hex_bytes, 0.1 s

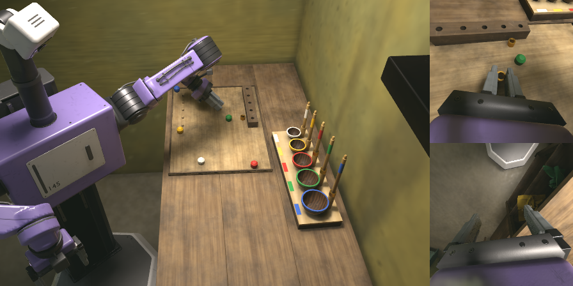R -369 876 443, 0 100 0, 73 0 68, 94. L 15 1016 1261, 73 65 -23, -30 0 -96, 20. Base. Camera 1058, 0 70 71, 100 0 0

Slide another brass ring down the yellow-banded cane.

800800800800800800000931850817800800800FEA800800800
